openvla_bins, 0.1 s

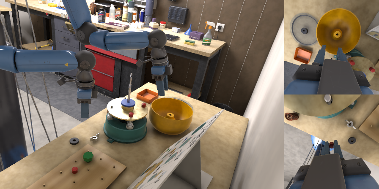R -230 76 865, -12 88 47, 16 48 -86, 17. L 91 -19 936, 15 88 44, -38 47 -80, 40. Camera 572, 12 -88 -47

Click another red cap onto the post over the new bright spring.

140 112 134 128 125 126 0 140 127 140 124 129 110 108
